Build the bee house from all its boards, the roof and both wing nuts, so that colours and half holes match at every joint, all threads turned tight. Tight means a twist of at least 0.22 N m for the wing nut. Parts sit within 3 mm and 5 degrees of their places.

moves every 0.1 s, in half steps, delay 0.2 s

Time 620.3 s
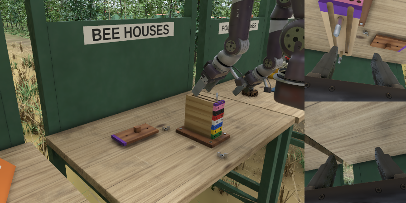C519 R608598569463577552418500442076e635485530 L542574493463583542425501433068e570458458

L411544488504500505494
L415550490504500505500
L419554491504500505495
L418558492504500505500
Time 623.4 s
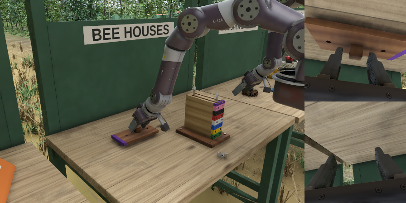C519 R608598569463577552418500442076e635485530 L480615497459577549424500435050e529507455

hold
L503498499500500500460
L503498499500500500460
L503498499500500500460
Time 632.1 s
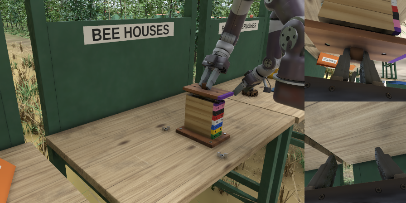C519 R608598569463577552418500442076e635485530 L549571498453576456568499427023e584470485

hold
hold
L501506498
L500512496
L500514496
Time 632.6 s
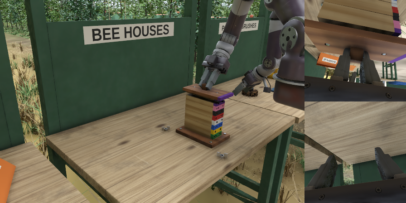C519 R608598569463577552418500442076e635485530 L549571498453576456568500427023e584471485

L500512496500500500523
hold
hold
L498502499
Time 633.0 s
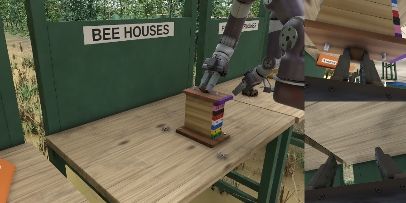C519 R608598569463577552418500442076e635485530 L549574498453576456568500427031e583473486

hold
hold
L508486507
L515470514
L510460511500510500500
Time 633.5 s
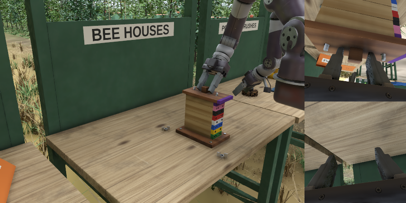C519 R608598569463577552418500442076e635485530 L549574498453576456568500427046e583473486

L496460502500520500500
L475470492500528500500
L458484481500534500500
L457492478500536500500
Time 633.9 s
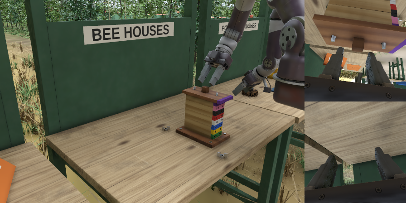C519 R608598569463577552418500442076e635485530 L549566501448576461560500420046e586467483

L461494483500538500500
L463494484500538500500
L464492485502538501500
L467494489502538501500
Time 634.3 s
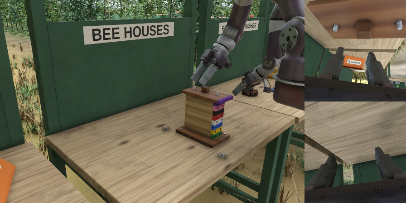C519 R608598569463577552418500442076e635485530 L540565497440577477535500406046e583462477

L469496490500536500500
L467496492500538500500
L469498493500538500503
L471498494500536500500e476492478
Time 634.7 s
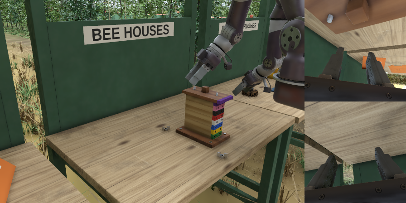C519 R608598569463577552418500442076e635485530 L533564495436577495507500400046e580457471

L473498495502536501500e474492477
L473500498502538501500
L475502499500540500500
L476500502500538500500
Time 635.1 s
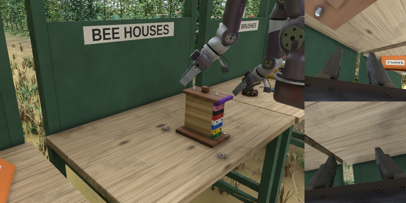C519 R608598569463577552418500442076e635485530 L526564494437577514479500402049e574455465

L476502502502538501500
L476504504502538501500
L477504507500538500503
L474512512496534495500
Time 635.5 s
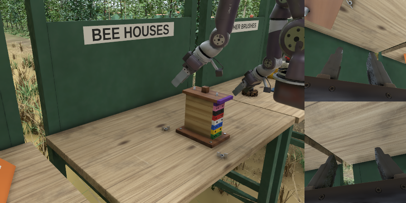C519 R608598569463577552418500442076e635485530 L520565495444577531452500413049e568456458

L467522515491530488500
L466532521484518481500
L470542526477506477500
L479546534476502474500
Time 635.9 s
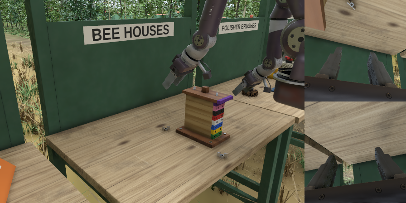C519 R608598569463577552418500442076e635485530 L513569498458582539432500426052e560459455

L490546536476504474503
L497548536474506473500
L503550534474506473500
L509550531476506474500
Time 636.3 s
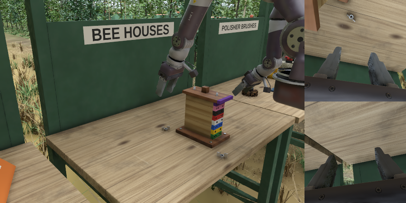C519 R608598569463577552418500442076e635485530 L509580505476594523430500428055e552467462

L511552528475508475500
L510554525481516481500
L511556521486526489500
L511554513493534496500
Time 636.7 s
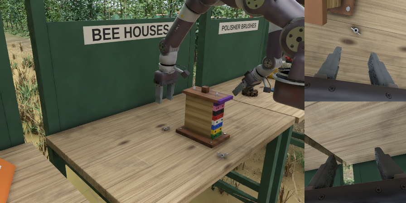C519 R608598569463577552418500442076e635485530 L510592512496600504426500433055e547483472

L509552505500536500500
L505552491502536501500
L505550480502534501500
L502538478502528501500
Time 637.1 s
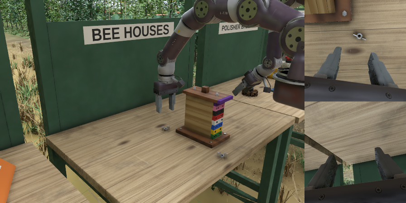C519 R608598569463577552418500442076e635485530 L512604515500600500411500454055e545497478

L503524480500518500500
L503512488500510500500
hold
hold
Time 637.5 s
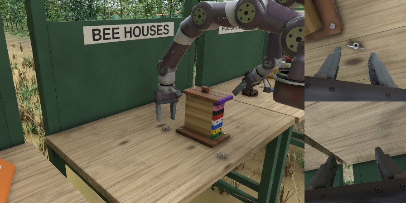C519 R608598569463577552418500442076e635485530 L512612511500600500404500471055e543503477

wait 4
L503496499
hold
hold
L501498498
